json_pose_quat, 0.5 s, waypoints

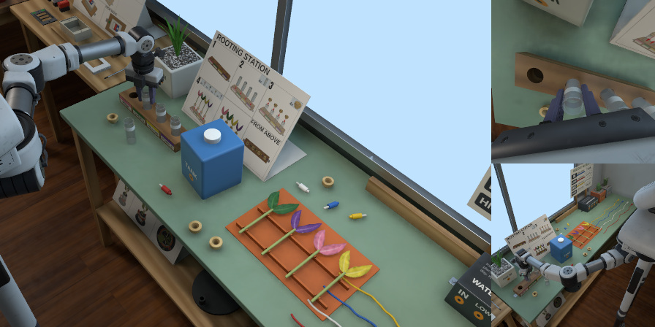R 764 341 75, 0 0 -100, 50 -87 0, 31. Base. Camera 93 -808 1156, 49 49 -72, 75 -66 6
{"arm": {"position": [0.764, 0.341, 0.075], "rotation": [0.001, -0.966, -0.258, 0.000], "gripper": 0.031}, "base": [0.000, 0.000, 0.000]}

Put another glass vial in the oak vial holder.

{"arm": {"position": [0.764, 0.340, 0.063], "rotation": [0.001, -0.966, -0.258, -0.001], "gripper": 0.056}}
